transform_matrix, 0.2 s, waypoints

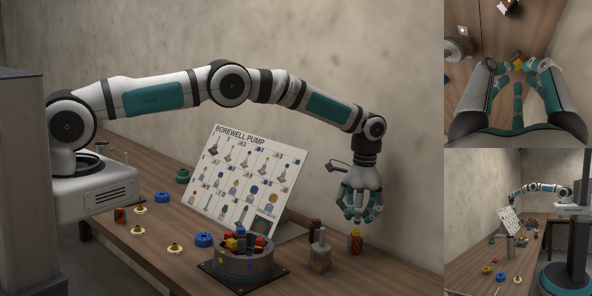R 696 -372 114, 0 0 -100, 65 -76 0, 34, tips 0 -25 147, 24 -8 147, 15 20 147, -15 20 147, -24 -8 147. Base. Camera -412 -896 638, 70 66 -28, 69 -72 2
matrix: 0.757 0.654 -0.001 0.696 0.654 -0.757 -0.001 -0.372 -0.001 0.000 -1.000 0.114; gripper: 0.034; thumb: 0.000 -0.025 0.147; index: 0.024 -0.008 0.147; middle: 0.015 0.020 0.147; ring: -0.015 0.020 0.147; little: -0.024 -0.008 0.147
base: 0.000 0.000 0.000

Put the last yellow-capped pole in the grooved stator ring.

matrix: 0.758 0.653 -0.001 0.700 0.653 -0.758 0.003 -0.373 0.001 -0.004 -1.000 0.111; little: -0.024 -0.007 0.147
